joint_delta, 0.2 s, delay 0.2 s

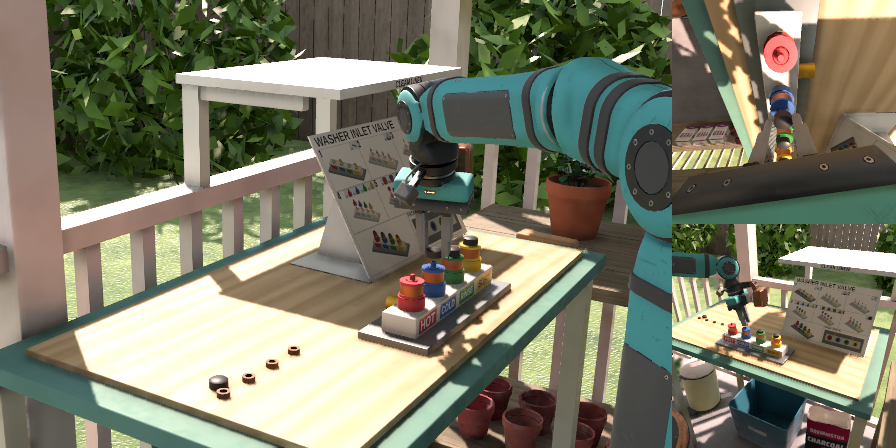R joints 13 -7 106 -10 70 40, 606 -161 131, 16 -20 -97, 77 64 -1, 24. Base. Camera -384 609 517, 83 -49 -27, -51 -86 2

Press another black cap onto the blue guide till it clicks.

R500502516499482503494 B500500500
